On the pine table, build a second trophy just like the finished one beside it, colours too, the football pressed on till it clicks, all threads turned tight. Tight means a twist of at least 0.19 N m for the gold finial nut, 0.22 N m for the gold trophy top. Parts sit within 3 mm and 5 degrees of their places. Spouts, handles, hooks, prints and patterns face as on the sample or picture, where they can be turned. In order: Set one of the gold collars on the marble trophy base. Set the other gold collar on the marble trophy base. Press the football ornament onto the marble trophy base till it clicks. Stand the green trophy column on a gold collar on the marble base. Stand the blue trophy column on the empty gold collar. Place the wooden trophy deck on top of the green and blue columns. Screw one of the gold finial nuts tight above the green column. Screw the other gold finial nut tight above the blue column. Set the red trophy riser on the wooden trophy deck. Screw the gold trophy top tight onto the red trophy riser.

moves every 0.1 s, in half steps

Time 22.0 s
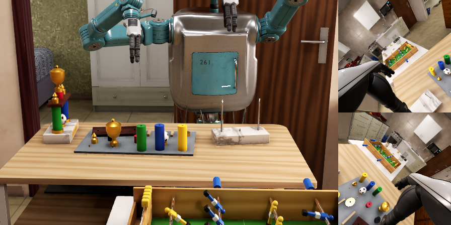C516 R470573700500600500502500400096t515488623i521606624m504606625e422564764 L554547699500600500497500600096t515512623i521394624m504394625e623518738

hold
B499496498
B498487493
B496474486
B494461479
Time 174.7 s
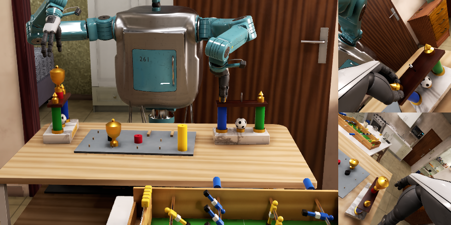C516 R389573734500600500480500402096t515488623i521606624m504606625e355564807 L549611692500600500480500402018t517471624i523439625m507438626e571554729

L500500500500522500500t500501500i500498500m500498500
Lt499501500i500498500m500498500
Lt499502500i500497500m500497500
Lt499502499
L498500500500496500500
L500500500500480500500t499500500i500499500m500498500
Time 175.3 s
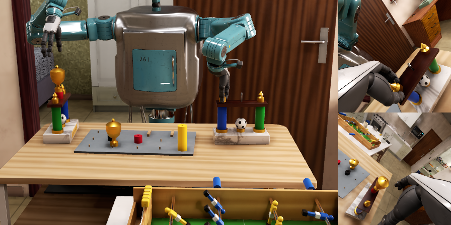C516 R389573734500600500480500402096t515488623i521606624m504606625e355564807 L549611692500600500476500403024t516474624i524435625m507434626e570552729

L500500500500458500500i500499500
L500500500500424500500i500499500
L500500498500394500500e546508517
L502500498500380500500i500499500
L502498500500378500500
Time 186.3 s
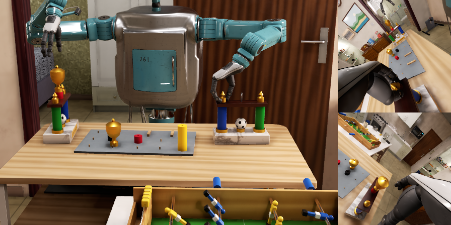C516 R389573734500600500480500402096t515488623i521606624m504606625e355563807 L549611691500600500599500513015t517469624i524439625m505440625e607558754

L500500500502622500500
L500500500502624500500
L500500502502624498500e399492425
L500500502500626498500
L500500502502626498500
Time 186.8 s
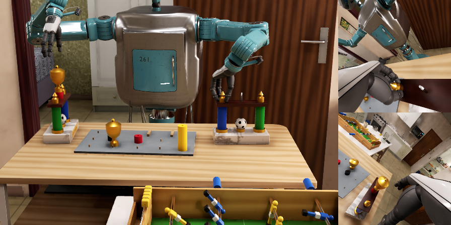C516 R389573734500600500480500402096t515488623i521606624m504606625e355564807 L549611692499600499556500417015t516469624i524439625m505440625e584559734

L500500502502624498500t499482494m501510495e417478462
L500500500502612498500t499490497i499506498m500506497e436462478
L502498500499584496500t500499500i500501500m500501500e461462488
L502498500500552498500t501501500i500499500m499499500
L502498500500524498500t500501500i500498500m500498500
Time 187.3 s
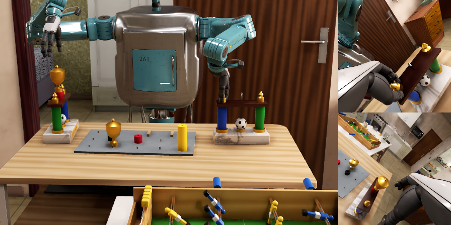C516 R389573734500600500480500402096t515488623i521606624m504606625e355563807 L549611692500600500475500403018t516471624i525438625m505439625e571553729

Lt500501500i500498500m500498500
L500500500t500502500i500497500m500498500
Lm500498500
L500500500500498500500
L500500500500482500500t500500499
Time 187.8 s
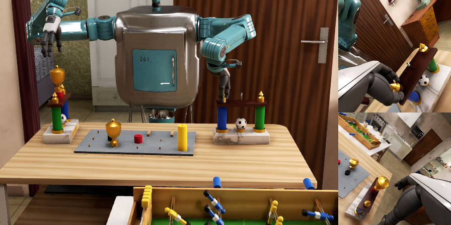C516 R389573734500600500480500402096t515488623i521606624m504606625e355563807 L549611692501600500473500404023t516473624i525435625m505435625e570552729

L500500500500458500500t500499500m500498500
L500502500500424500500t500500501i499499500m501498500e519506504
L500502500500396500500t500500501
L500500500500380500500
L502500500500378502500e589500545
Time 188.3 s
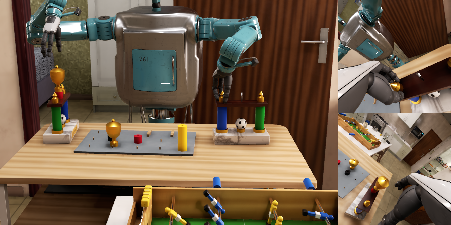C516 R389573734500600500480500402096t515488623i521606624m504606625e355563807 L549611692501600500543500410025t515473625i524434625m506433625e579554732

L502500500498378500500
L502500500500376500500
L500500500500376502500e596494578
L500500500498378502500
L500500500498388500500
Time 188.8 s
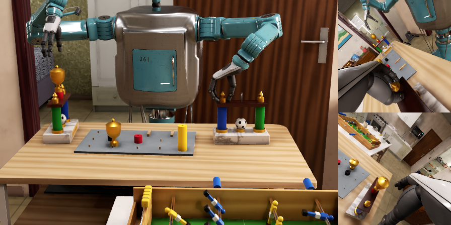C516 R389573734500600500480500402096t515488623i521606624m504606625e355563807 L549611691501600501600499499025t515473625i524434625m506433625e603553750

L500500500498400500500
L500500500498410500500
Re500500500 L500500502498416502500e525494540
L498500502500418502500e518498527
Re500502500 L498500502500418500500e509514514
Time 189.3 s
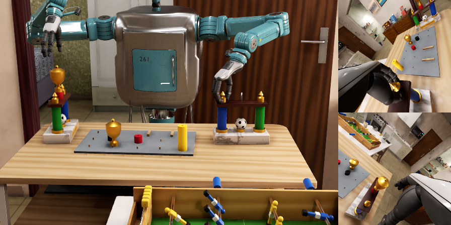C516 R389573734500600500480500402096t515488623i521606624m504606625e355564807 L550611692501600501569499573025t515473625i524434625m506433625e612553762

L500500498500414500500
L502500498498410500500
L502500498498404500500
L502500498500394500500
L500500498500384500500
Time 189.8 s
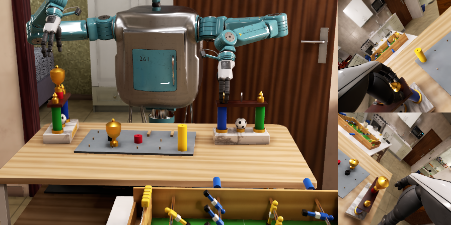C516 R389573734500600500480500402096t515488623i521606624m504606625e355564807 L550611692500600501492499600025t515473625i524434625m506433625e608552757

L500500500500378498500e424474418
L500500500500376498500
L500500500500376498500e409486427
L498500500500376498500t500500499e407484437
L498500500502374498500e408474450
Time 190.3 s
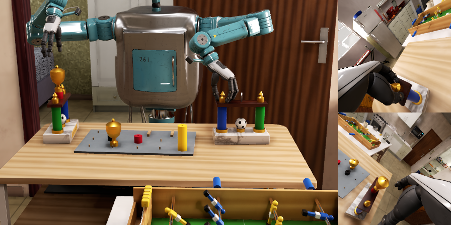C516 R389573734500600500480500402096t515488623i521606624m504606625e355564807 L550611692500600500407500538025t515474625i524434625m506433625e587548738

L498500500502386498500t500499500i500503500m500505500e417474462
L500498500500414498500t500501500i500504500e443476479
L500500502500450500500i500504500m500505500
L500500500500494500500t500501500i500504500m500505500
L500500500500538500500i500504500m500505500
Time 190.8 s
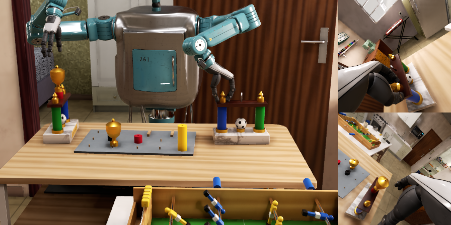C516 R389573734500600500480500402096t515488623i521606624m504606625e355564807 L550611692500600501403501477021t515474624i524438625m506439626e575544732

L502500500500582500500i500504500m500500499e542482524
L500500498500610502500t500496500i500501500m500502499
L500500498500620502500t501487497i499505498m500506497
L500500498500620502500t502478493i498509496m500511495
L498500500500620500500t502476492i498511496m499512495
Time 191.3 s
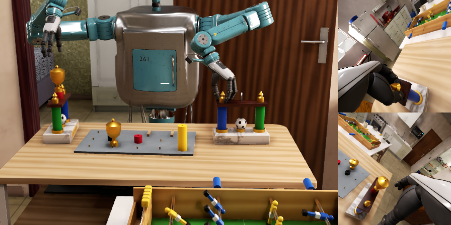C516 R389573734500600500480500402096t515488623i521606624m504606625e355564807 L550611691500600501423499564016t516472624i524440625m506441625e591542742

L498500500500622500500i498511496m499513495
L500500500500622500500
L500500500500616502500i498512496m500513494
L500500500500604502500
L500500500500594502500
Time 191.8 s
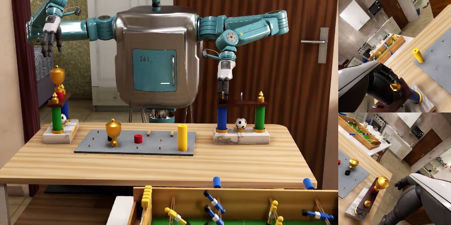C516 R389573734500600500480500402096t515488623i521606624m504606625e355564807 L549611691500600500517500599015t516471624i524440625m506441626e610551760

L500500500500588500500
L500500500502582500500
L500500500502580500500
Re500500500 L500500500502582502500e490516480
L502500502502586502500e481526469
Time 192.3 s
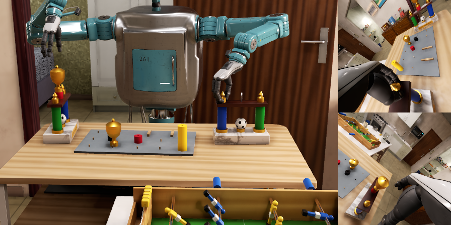C516 R389573734500600500480500402096t515488623i521606624m504606625e355564807 L549611691501600499580500559015t516471624i524440625m506441626e612554761

L502500502504590499500
L500500502504602499500
L500500502504614499500t499478493m499514493
L502500502502620500500
L502500502502618500500t499483495i498510497m500512495
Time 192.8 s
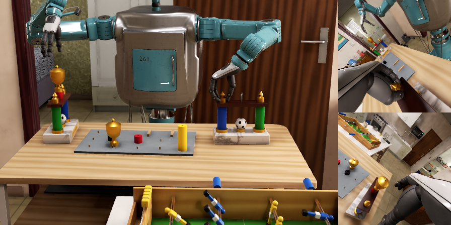C516 R389573734500600500480500402096t515488623i521606624m504606625e355563807 L549611691500600499595499470015t516470624i524440625m506440626e599558745

L502500500504592499500t500494498i499504499m500505498
L502500500504560499500t501501500i500499500m501500500
L502500500502518500500t500502500m500499500e481494488
L502502502502480498500t499502500i500499500m500498500
L502502502502438498500t499502500i500499500
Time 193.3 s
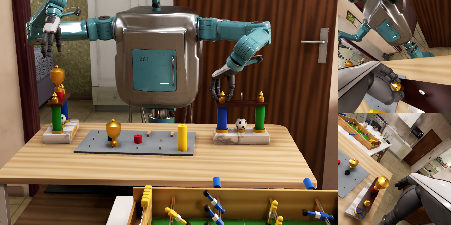C516 R389573734500600500480500402096t515488623i521606624m504606625e355564807 L549611691500600499576500435020t517472624i525437626m506438626e590558738

L502502500502408500500t500503499i500498499m500497499
L502502500502392500500t500501500i500497499e578496570
L500502500502386502500i499498499
L498500500502390502500
L498500500500396502500t499500500i499499500
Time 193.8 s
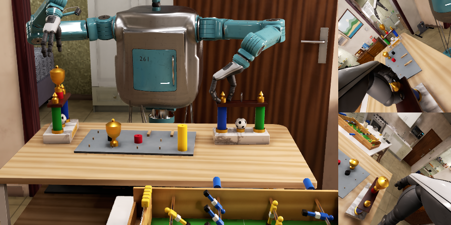C516 R389573734500600500480500402096t515488623i521606624m504606625e355563807 L550611691502600500598498521025t516474624i524434625m506435625e607558755

L498500500501416504500t499496500i499499500m500505500
L498500500499442504500
L498500500500468502500i500499500m500505500
L500500500500486500500t500501500m500501500
L500500500t501490498i500504500m500504498
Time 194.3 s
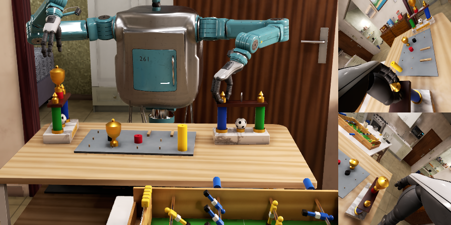C516 R389573734500600500480500402096t515488623i521606624m504606625e355563807 L549611691500600500578500563022t515473624i524432625m506439626e612558762

Lt502481494i499508498m499508496
Lt503475491i499511497m499511494
L498500500500502500500t504473489i499510496m499513493
L498498500500512500500t504471488i498511496m500515493
L496498501502526500500t504471487i498511496e494492489
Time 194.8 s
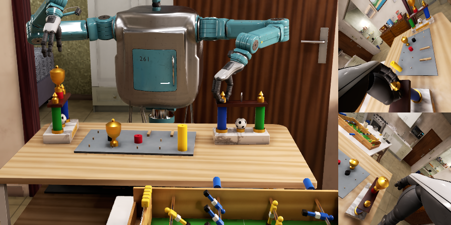C516 R389573734500600500480500402096t515488623i521606624m504606625e355563807 L550612691500600500580500560015t515468623i523437624m506440624e612558762

L496498501502538500500t504470487i498513496m499516493
L496498501500544500500
L496500503500548500500
L496500503500550500500
L496500503502550500500
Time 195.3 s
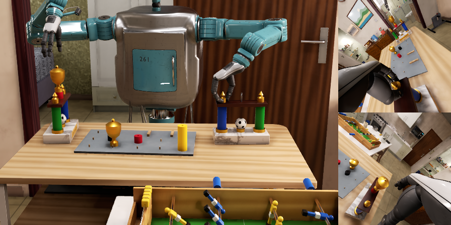C516 R389573734500600500480500402096t515488623i521606624m504606625e355564807 L550612691501600500596500526014t517468623i523436624m504442624e608558756

L496500503502550500500
L496500503502550500500
L497500505500550500500t501470487i498514495m501513493
L497500505500550500500e469496468
L497500505502550500500
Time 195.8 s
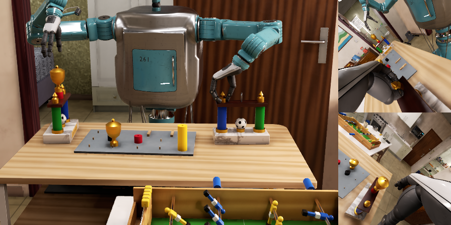C516 R389573734500600500480500402096t515488623i521606624m504606625e355564807 L549612691500600499599500483014t518468623i522436624m505442624e601558748

L499500506502550500500
L499500506502550500500t499470487
L501500506502550500500
L501500506502550500500
L501500506502550500500e459496472
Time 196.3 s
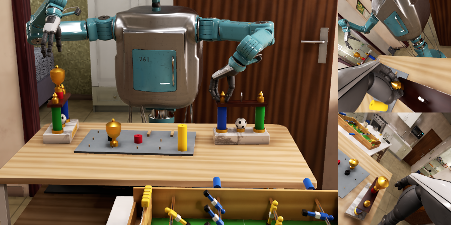C516 R389573734500600500480500402096t515488623i521606624m504606625e355564807 L549612691500600500582500443014t517468623i522436624m505442624e592559739

L501498504500548500500
L503498504500536498500
L502498502500526498500t498471487i499516495
L502498502500520500500
L502500502500518500500
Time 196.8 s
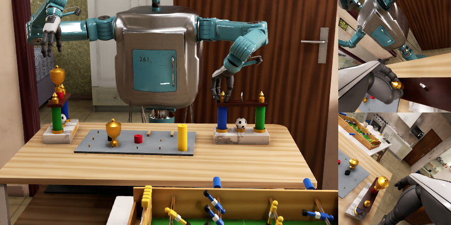C516 R389573734500600500480500402096t515488623i521606624m504606625e355564807 L549612691500600500563500422013t518467623i523435625m506442624e585558735

L502500502500516500500
L502500502500516500500t497472487
L502500502500518500500
L502500500500518498500
L502500500500518498500
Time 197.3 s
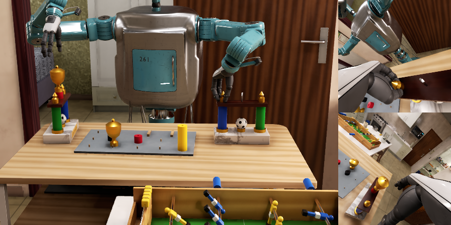C516 R389573734500600500480500402096t515488623i521606624m504606625e355564807 L549612692500600500551500414013t517467623i523435625m506442624e582559733

L502500500500518500500
L502500500500518500500t496472488i499517494m500513494
L502500500500516500500
L502500500500516500500
L502500500500518498500
